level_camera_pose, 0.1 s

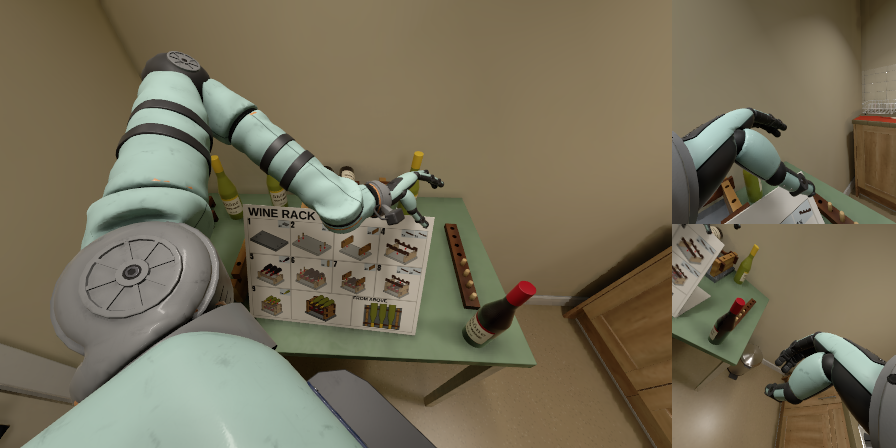R 418 287 2, 0 100 0, 33 0 94, 26, tips 12 20 105, 20 59 105, 6 59 105. L 181 334 366, 78 62 -2, -37 43 -82, 76, tips 13 5 104, 20 -84 105, 5 -84 105. Base. Head 42 46. Camera 638, -1 73 68, 100 2 0
R604572251500600500533500594026t500500500i500500500m500500500 L545584342578562498463543418076t500500500i500500500m500500500 B500500500 E500500

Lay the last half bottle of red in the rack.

Rt500499500m500501500 L554588336581559499474535410076
